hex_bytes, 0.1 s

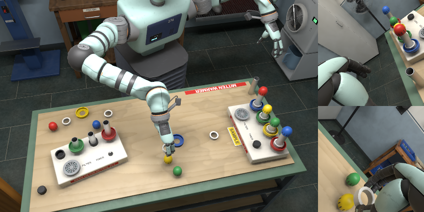R 30 841 476, 0 100 -2, 25 -2 -97, 29, tips 13 18 104, 20 59 105, 6 60 105. L 456 733 884, 0 100 0, -53 0 85, 81, tips 13 10 103, 18 -89 104, 3 -90 105. Base. Camera 1806, 0 79 62, 100 0 0

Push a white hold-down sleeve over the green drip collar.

6F17AF7B67FC7F687FD27800800800800800800800800800800800800800800800000800800800800800800800800800800800800
